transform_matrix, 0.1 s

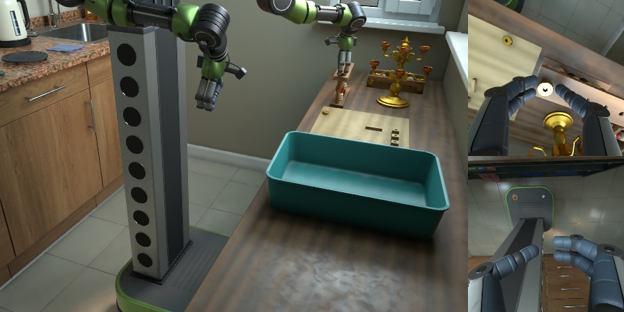R 141 -146 981, -13 -1 -99, 6 -100 1, 19, tips 0 -19 130, 12 18 131, -12 17 130. L 394 619 919, 0 -1 -100, -31 95 -1, 28, tips 0 23 145, 12 -21 147, -12 -23 147. Base. Camera 557 -1094 1376, -30 83 -46, 94 35 3
right matrix: 0.990 0.062 -0.127 0.141 0.061 -0.998 -0.013 -0.146 -0.127 0.005 -0.992 0.981; gripper: 0.019; thumb: 0.000 -0.019 0.130; index: 0.012 0.018 0.131; middle: -0.012 0.017 0.130
left matrix: -0.951 -0.309 -0.001 0.394 -0.309 0.951 -0.008 0.619 0.003 -0.007 -1.000 0.919; gripper: 0.028; thumb: 0.000 0.023 0.145; index: 0.012 -0.021 0.147; middle: -0.012 -0.023 0.147
base: 0.000 0.000 0.000

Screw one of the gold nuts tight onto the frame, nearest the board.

right matrix: 0.990 0.062 -0.127 0.141 0.061 -0.998 -0.013 -0.146 -0.127 0.005 -0.992 0.982; index: 0.012 0.018 0.130; middle: -0.012 0.018 0.130
left matrix: -0.615 -0.788 0.003 0.394 -0.788 0.615 -0.004 0.619 0.001 -0.005 -1.000 0.920; gripper: 0.032; thumb: 0.000 0.026 0.145; index: 0.012 -0.024 0.147
